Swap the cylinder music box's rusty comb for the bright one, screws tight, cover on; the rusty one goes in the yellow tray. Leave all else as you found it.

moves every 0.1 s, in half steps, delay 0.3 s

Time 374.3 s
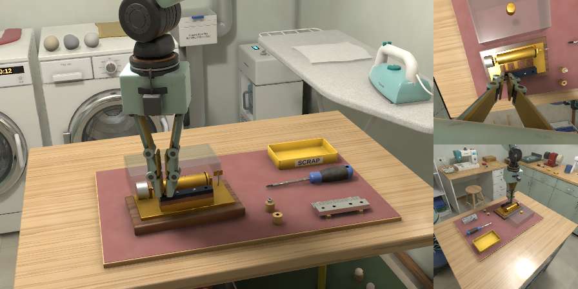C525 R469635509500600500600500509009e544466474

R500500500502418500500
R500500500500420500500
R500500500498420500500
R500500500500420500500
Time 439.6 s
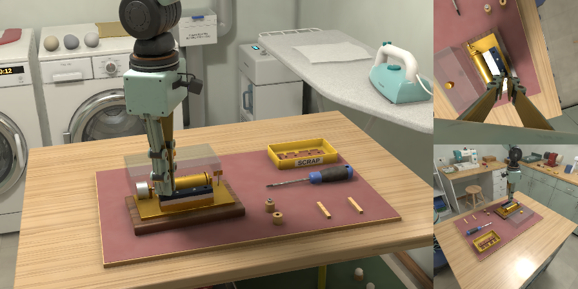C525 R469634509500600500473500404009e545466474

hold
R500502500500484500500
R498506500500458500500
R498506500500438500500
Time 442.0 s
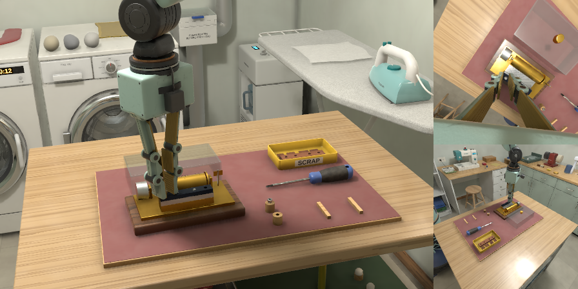C525 R469635509500600500555500584017e544466474

R500500500500420500500
R500500500500420500500
R500500500500420500500
R500500500500422500500
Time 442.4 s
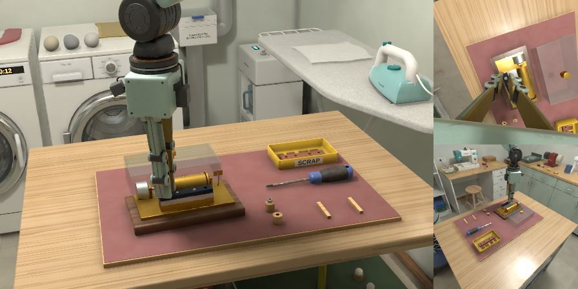C525 R469635509500600500505500600017e544466474

R500500500500422500500
R500500500500420500500
R500500500500420500500
R500500500500420500500
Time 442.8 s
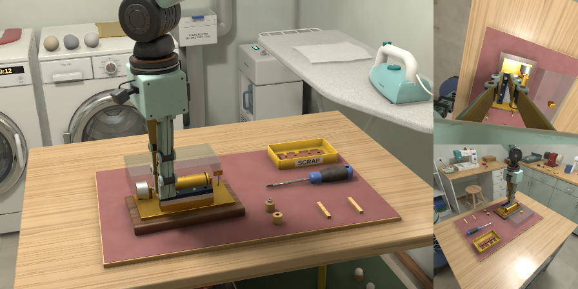C525 R469635509500600500442500581017e544466474

R500500500500420500500
R500500500500420500500
R500500500498420500500
R500500500498420500500
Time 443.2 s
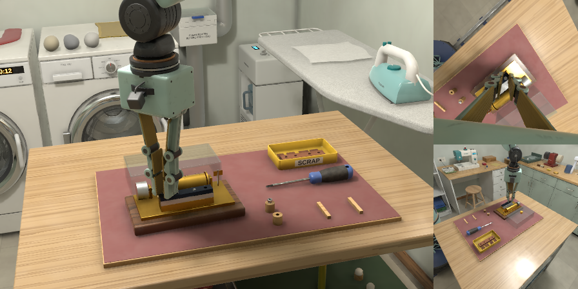C525 R469635509500600500409500541017e544466474

R500500500500422500500
R500500500500422500500
R500500500500420500500
R500502502500422500500
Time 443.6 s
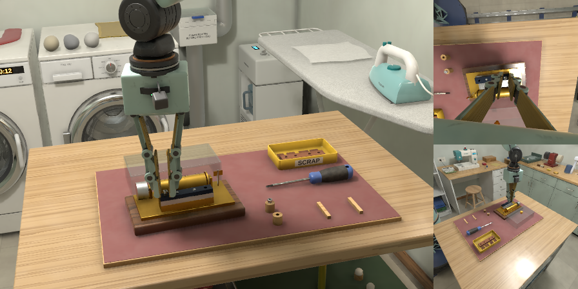C525 R469635509500600500403500474017e544466474

R500498500500430500500
R500498500500444500483
R500500500500468500500
hold
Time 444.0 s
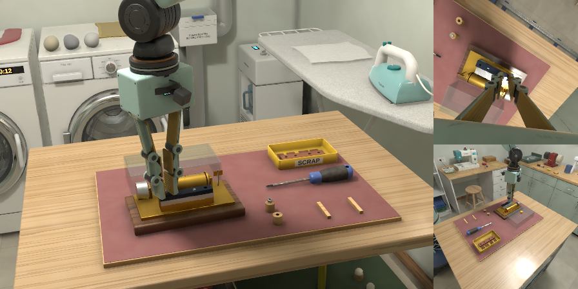C525 R469635509500600500433500426017e544466474

hold
R500500500500512500500
R500500500500542500500
R500500500500570500500
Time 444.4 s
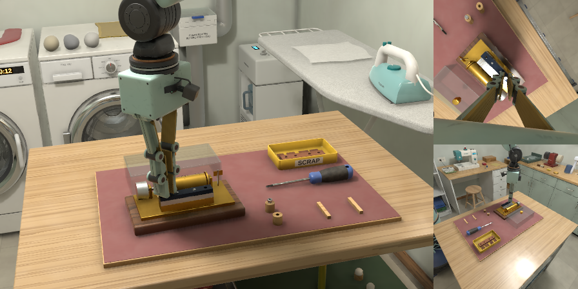C525 R469635509500600500444500417010e544466474

R500500500500580500500
R500500500500580500500
R500500500500580500500
R500500500500580500500
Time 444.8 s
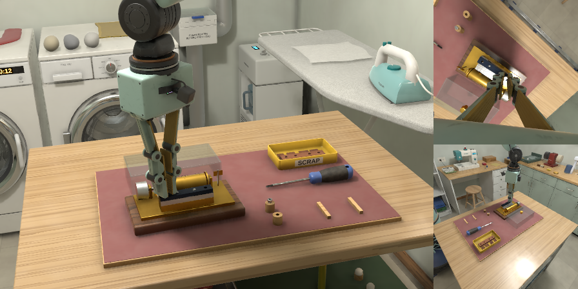C525 R469635509501600500418500442009e544466474

R500500500500580500500
R500500500500580500500
R500500500500580500500
R500500500500582500500
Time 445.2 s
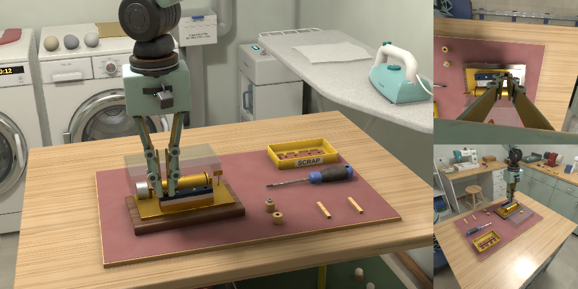C525 R469635509500600500400500499009e544466474

R500500500500582500500
R500500500500580500500
R500500500500580500500
R500500500500580500500
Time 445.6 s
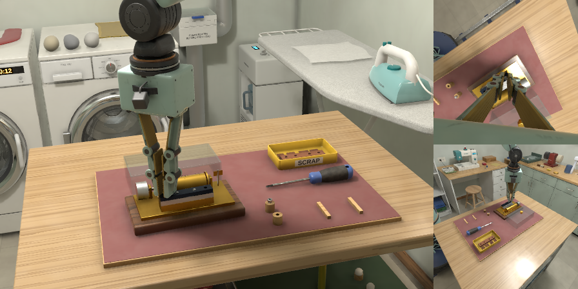C525 R469635509500600500422500563009e544466474

R500500500500580498500
R500500500500580498500
R500500500500580500500
R500500500502580502500
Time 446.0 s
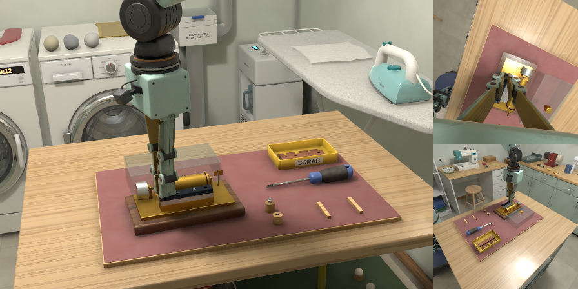C525 R469635509500600500465500594009e544466474

R500500500500582500500
R500500500500580498500
R500500500500580500500
R500500500502580500500
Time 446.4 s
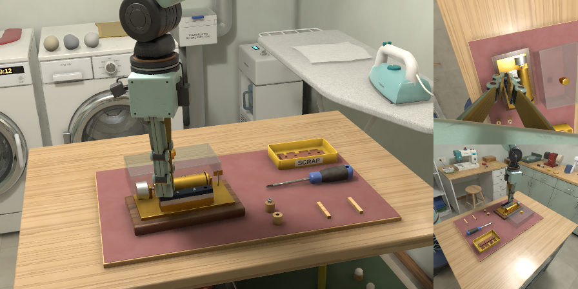C525 R469635509500600500524500597009e544466474

R500500500500580500500
R500500500498580500500
R500500500500582500500
R500500500502582500500
